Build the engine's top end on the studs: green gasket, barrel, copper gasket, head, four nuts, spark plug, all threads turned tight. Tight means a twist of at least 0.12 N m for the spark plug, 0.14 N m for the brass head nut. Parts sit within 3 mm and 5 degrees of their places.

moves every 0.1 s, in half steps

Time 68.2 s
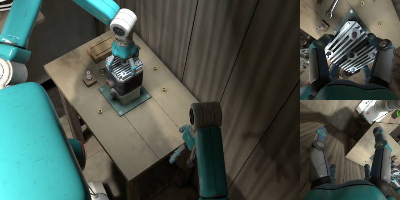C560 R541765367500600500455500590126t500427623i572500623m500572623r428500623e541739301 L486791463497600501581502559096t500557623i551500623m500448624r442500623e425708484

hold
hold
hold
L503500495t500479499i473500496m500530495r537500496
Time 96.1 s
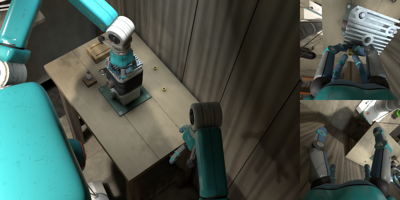C560 R541765367500600500455500590126t500427623i572500623m500572623r428500623e541739301 L486786450500600500478500597021t500517623i517500623m500483623r483500623e427699477

L499496498498380501500
L497498499500398500500t500494500i495500500m500504500r505500500
L498498501500444500500t500498499i498500499m500501499r502500499
Lt500495497i492500496m500507497r508500496
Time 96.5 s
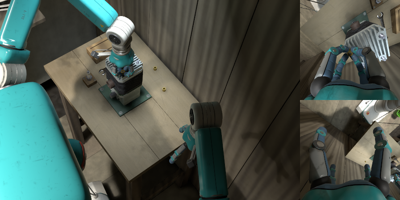C560 R541765367500600500455500590126t500427623i572500623m500572623r428500623e541739301 L486786450500600500421500561012t500512623i513500623m500487623r486500624e427695473

L497496499500498500500t500494496i490500494m500509495r511500494
L499496498t500495497i492500495m500508496r510500495
Lt500494497i490500495m500509495r511500494
L497496499500518500500t500490494i484500490m500515491r518500489
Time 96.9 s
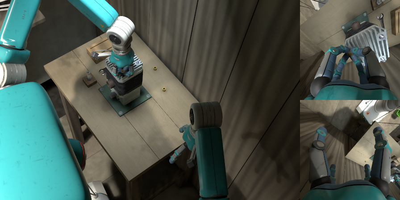C560 R541765367500600500455500590126t500427623i572500623m500572623r428500623e541739301 L486786450500600500420500560009t500511622i512500622m500488622r488500623e428695473

L497496499500560500500t500483489i475500482m500524483r527500481
L499496498502596499500t500481487i472500479m500527480r530500478e497516516
L499494498502610499500t500480486i471500477m500529477r531500475
L499494496502612499500t500481487r530500476
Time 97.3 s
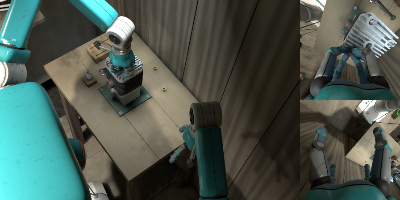C560 R541765367500600500455500590126t500427623i572500623m500572623r428500623e541739301 L486786451500600500469500595007t500509621i510500621m500489621r489500622e427699476

L499494496500614500500t500479484i468500473m500533472r533500471
L498494494500614500500t500477482i466500469m500535468r535500467e497518516
L496494495499612498500t500476481i465500467m500537465r537500465
L496494495499612498500t500477481
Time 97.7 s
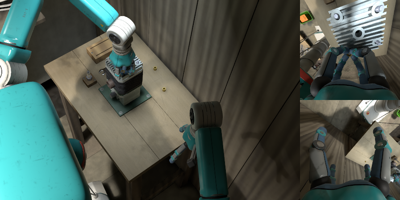C560 R541765367500600500455500590126t500427623i572500623m500572623r428500623e541739301 L487786451500600500550500587006t500508621i510500621m500488621r490500622e426704480

L496494495502612499500e497516511
L494492495502612499500
L494492495502614499500
L492492496502614499500e497514509
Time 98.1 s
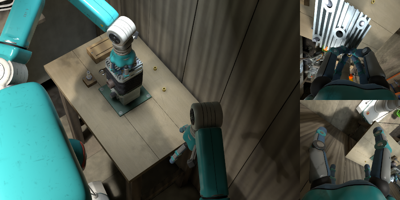C560 R541765367500600500455500590126t500427623i572500623m500572623r428500623e541739301 L487786451501600500598499521006t500508621i510500621m500488621r490500622e426708483

L492492496502612499500e496510508
L493492498502612499500e497512509
L493492498500612500500e497514509
L494492500500612500500e497514509
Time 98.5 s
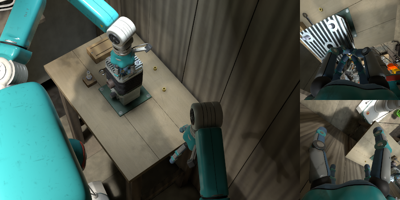C560 R541765367500600500455500590126t500427623i572500623m500572623r428500623e541739301 L487786450501600499581499441006t500508621i510500621m500488621r490500622e426711485

L494492500502612499500e496512508
L494492502502604499500
L494492502502584499500t500478482i465499468r536499466
L494492502500566500500i465499468r536499466
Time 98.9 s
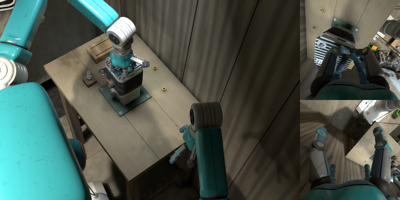C560 R541765367500600500455500590126t500427623i572500623m500572623r428500623e541739301 L487786450500600500520500402006t500508621i510500621m500488621r490500622e426714486

L495492504499558498500i465499468m500537464r536499466
L497492503499556498500i465498467r536498466
L497492503502556499500i465498467r536498466e498500501
L497492503502556499500i465498467r536498466e499496498
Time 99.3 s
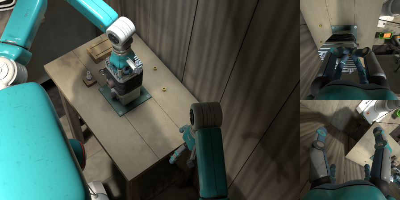C560 R541765367500600500455500590126t500427623i572500623m500572623r428500623e541739301 L486786450500600499477499403006t500508621i510500621m500488621r490500622e426716487

L497492503502558499500i465498468r536498466
L499492503500558500500i465498468r536498466
L499492503500558500500t500478483i465498468r536498466
L499492503501550497500i465498468m500538463r536498466
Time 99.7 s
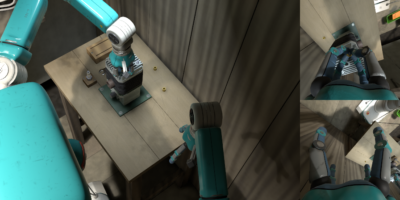C560 R541765367500600500455500590126t500427623i572500623m500572623r428500623e541739301 L486786450499600499439499421006t500507620i510500621m500488621r490500621e426717488

L499492503501536497500i465498468r536498466
L501492502500526500500i466498468r536498466
L501492502500520500500t500479483i465498467r535498466
L498498501500498500500i465497467m500538462r535497466
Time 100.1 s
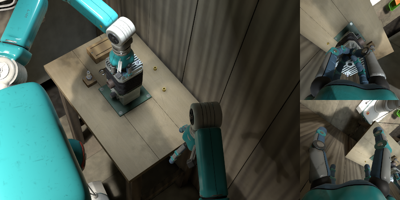C560 R541765367500600500455500590126t500427623i572500623m500572623r428500623e541739301 L486786450500600499423499436006t500507620i510500621m500488621r490500621e426718488

Li465497467r535497466
Lt500479484i466497468r535497466
Li466497468r535497467
Li465497468r535497467
Lt500482487i469498474m500535469r532498473
L498496501t500492495i485498491m500518490r515498491
L498494501t500501500i501500500m500500501r499500500
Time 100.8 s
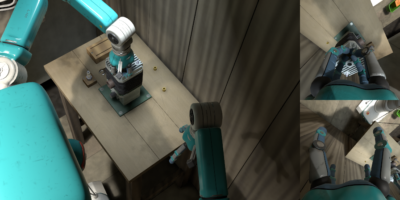C560 R541765367500600500455500590126t500427623i572500623m500572623r428500623e541739301 L486786450500600499426499433008t500508621i510500621m500487622r490500622e426718488

L498494501t500502500i502500500m500499500r499500500
L498492501t500503500i502500500m500498500r498500500
L500478500500496500500t500503499i502500499m500497499r497500499
L501464502500488500500t500507501i505500500m500495500r494500500
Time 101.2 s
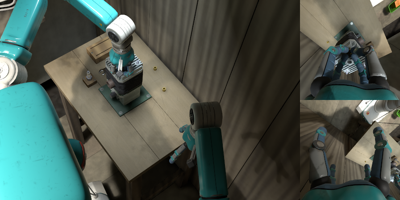C560 R541765367500600500455500590126t500427623i572500623m500572623r428500623e541739301 L486783450500600499427499431014t500512621i514500622m500484622r487500622e426717488

L504460507499464498500t500507502i506500501r494500501
L511464515499434498500t500506502m500497501
L516470522499410498500r497500501e496482493
L517474526497398499500t500502501e495480491
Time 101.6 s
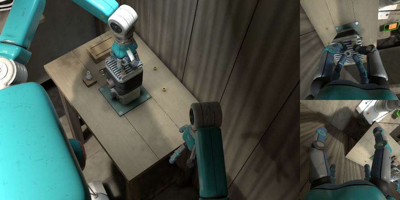C560 R541765367500600500455500590126t500427623i572500623m500572623r428500623e541739301 L489776454501600499472500404025t500518623i519500623m500480623r481500623e424714487

L520478529497394499500e496484493
L520484531497394499500e500488494
L522490531497394497500e503490495
L523494533495392497500e503494497
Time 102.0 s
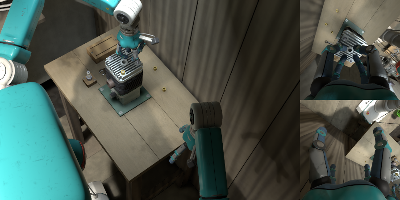C560 R541765367500600500455500590126t500427623i572500623m500572623r428500623e541739301 L494774461504600499549497413026t500519623i519500623m500480623r481500623e424711486

L524496534495392497500e505496496
L524498534493392498500e506494494
L523498533493394498500
L523496533493394498500
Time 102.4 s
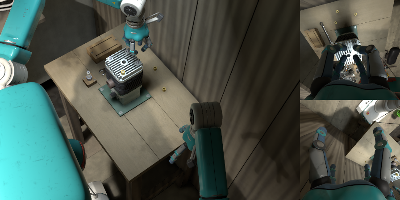C560 R541765367500600500455500590126t500427623i572500623m500572623r428500623e541739301 L500774469506600498597494476026t500519623i519500623m500480623r481500623e426710484

L524496534493392498500
L524498534491392499500
L524500534491394499500e514494491
L522504535489394499500e515492489
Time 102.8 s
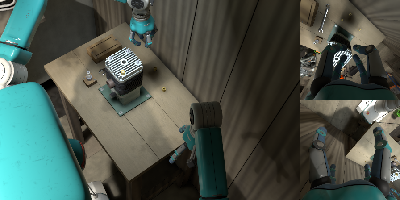C560 R541765367500600500455500590126t500427623i572500623m500572623r428500623e541739301 L505774477508600498585494553026t500519623i519500623m500480623r481500623e429709483

L524506534489392499500
L524514534489392499500
L524528534489394497500
L524542534489396497500
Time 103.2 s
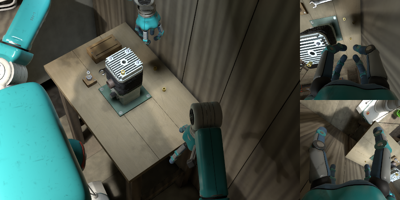C560 R541765367500600500455500590126t500427623i572500623m500572623r428500623e541739301 L511780484512599498521500598026t500519623i519500623m500480623r481500623e433710481

L520562531489410499500
L517584526491430499500
L512598519493450498500
L508602512496466499500
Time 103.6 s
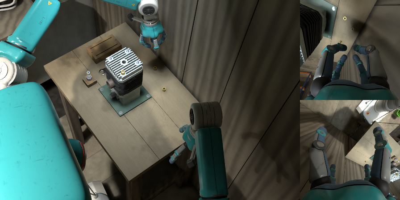C560 R541765367500600500455500590126t500427623i572500623m500572623r428500623e541739301 L514799489513599498473506596026t500519623i519500623m500480623r481500623e439718482

L507604510496472499500
L507604510496474499500e535554497
L507600510497476499500
L507594510497476499500
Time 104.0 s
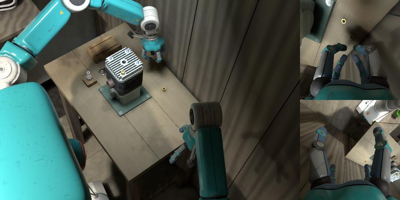C560 R541765367500600500455500590126t500427623i572500623m500572623r428500623e541739301 L516822492513599498455508589026t500519623i519500623m500480623r481500623e447730482

L505578509497480499500
L502554506497486499500
L501526502500492500500
L500506500
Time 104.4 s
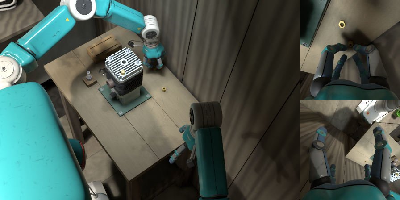C560 R541765367500600500455500590126t500427623i572500623m500572623r428500623e541739301 L517832493514599498447509584026t500519623i519500623m500480623r481500623e450739481

hold
hold
L497504499508496506500
L499512498516490512500t500499500
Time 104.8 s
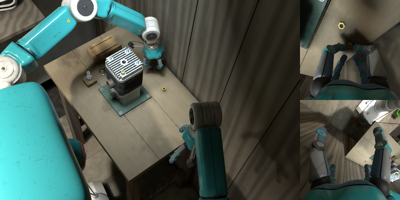C560 R541765367500600500455500590126t500427623i572500623m500572623r428500623e541739301 L517834493511599502445504583026t500519623i519500623m500480623r481500623e451739480

L501520497519488515500t500496498i495500498m500505498r505500498e534518475
L500526500519488515500t500496500i498500500m500503500r503500500e529528478
L496530501513492508500t500495500i497500500m500504500r504500500e520530485
L497526499i498500501m500503501r503500501
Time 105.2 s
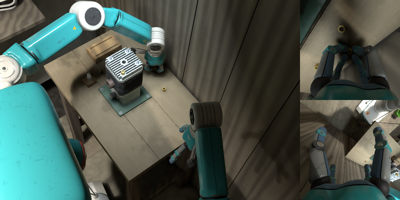C560 R541765367500600500455500590126t500427623i572500623m500572623r428500623e541739301 L517840493502599514440490579018t500515623i516500622m500484623r484500623e457743475

L499514498t500496500i497500501m500504501r504500501
Lt500497500i496500500m500504500r504500500
Li495500500m500504500r504500500
Lt500497498i495500497m500506497r506500497
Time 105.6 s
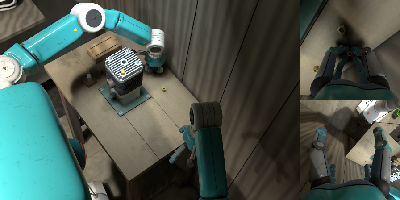C560 R541765367500600500455500590126t500427623i572500623m500572623r428500623e541739301 L517841493502599514440490579012t500512623i513500623m500487624r487500624e458745475

Lt500493496i491500495m500510494r510500494
Lt500491495i488500493m500513492r513500492
L497494499
L497478499m500512494
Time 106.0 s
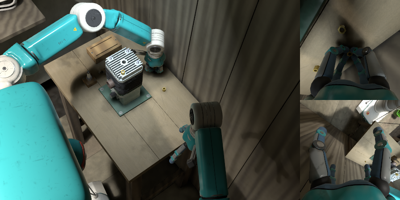C560 R541765367500600500455500590126t500427623i572500623m500572623r428500623e541739301 L517841493502599514440490579009t500511622i512500622m500489622r489500622e458745475

L497460499500498500500r511500494
L496436499498496501500
L495416497498492501500
L492402494497490499500
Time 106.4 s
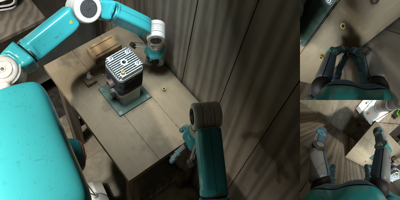C560 R541765367500600500455500590126t500427623i572500623m500572623r428500623e541739301 L516826493502599513436491576009t500511622i512500622m500488622r489500622e455736476

L492396494497490499500
L492394494498488501500
L492396494498488501500
L492396494498488501500
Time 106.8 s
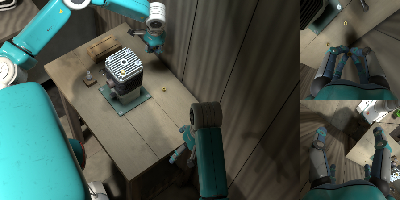C560 R541765367500600500455500590126t500427623i572500623m500572623r428500623e541739301 L515804492501599512430493571009t500511622i512500622m500488622r489500622e449722477

L490394495498488501500
L490394495498488501500
L489396493498490501500
L476404483498488501500
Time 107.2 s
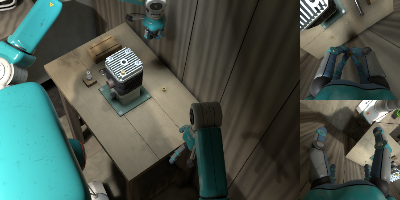C560 R541765367500600500455500590126t500427623i572500623m500572623r428500623e541739301 L513782490500599510424493565009t500511622i512500622m500488622r489500622e444711475

L457418472498486501500
L436448457498486501500
L423478449498488501500e432454503
L422502447496488501500
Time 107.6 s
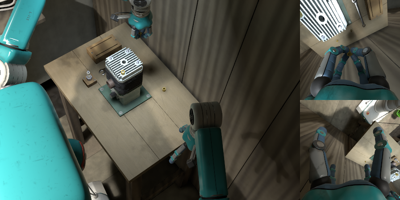C560 R541765367500600500455500590126t500427623i572500623m500572623r428500623e541739301 L499773481499600509418494557009t500511622i512500622m500488622r489500622e431700476

L430518453496488501500t500490495i487501493m500513493r512501494
L452526467498492501500t500490494i486501492m500514492r513501493
L471526480500496500500i487501492r513501493
L486516490500498500500i487501492r514501492
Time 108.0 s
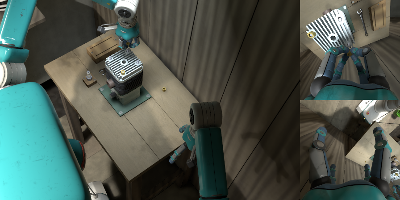C560 R541765367500600500455500590126t500427623i572500623m500572623r428500623e541739301 L490779475499600508415495552008t500510622i511500622m500488622r489500622e423698477

Li487501493r514501493
Lt500494497i492501496m500509495r509501496
Li492501496r509501496
Li492501496r509501496
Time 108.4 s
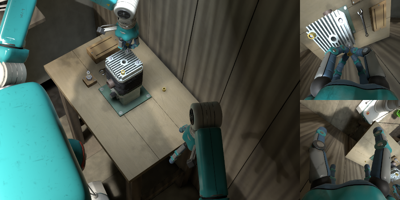C560 R541765367500600500455500590126t500427623i572500623m500572623r428500623e541739301 L490779475499600508415495552009t500511622i512500622m500488622r489500623e423698477

L498502501i492501496r509501495
L498506501t500493496i492501496r509501495
L498508501i492501496r509501495
L498508501502500499500i491501495r509501495
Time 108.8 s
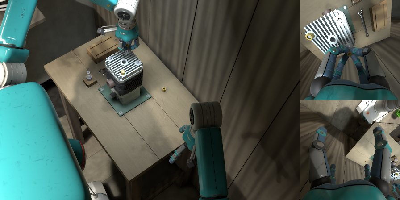C560 R541765367500600500455500590126t500427623i572500623m500572623r428500623e541739301 L489781475499600508415495552009t500510622i512500622m500488622r489500622e424698478

L498508501i491501495r509501495
L498508501503500501500i492501495r509501495
L500508500i492501496r509501496
L500506500i492501496r509501496
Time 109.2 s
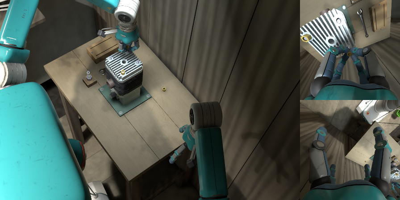C560 R541765367500600500455500590126t500427623i572500623m500572623r428500623e541739301 L490783475498600509415493552009t500510622i512500622m500488622r489500622e425699477

L498506501i492501496r509501495
L497508499i491501496r509501495
L497508499i491501496r509501495
L499508498i491501496r509501496
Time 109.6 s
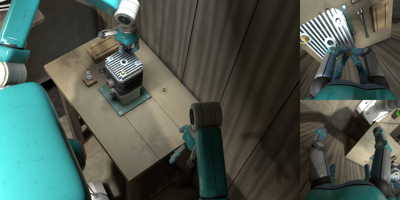C560 R541765367500600500455500590126t500427623i572500623m500572623r428500623e541739301 L490785475498600509415494552009t500510622i512500622m500488622r489500622e426700478

L498508501i491501496r509501496
L497498499i492501496r509501496
Lt500492496i490501495m500511495r511501494
Li490501495r511501494
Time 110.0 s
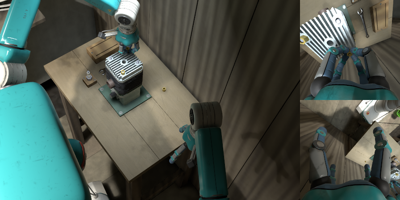C560 R541765367500600500455500590126t500427623i572500623m500572623r428500623e541739301 L490785475498600509415494552009t500510622i512500622m500488623r489500622e426700478

Li490501495r511501494
Li490501495r511502494
Li490502495r511502494
Li491501495r510501495
L498498501t500496498i495501498m500505498r505501498
Lt500501500i501500500m500499500r499500500
Lt500502500i502500500m500498500r498500500
Lt500503500i503500500m500497500r497500500
Lt500503500
Li502500500r498500500
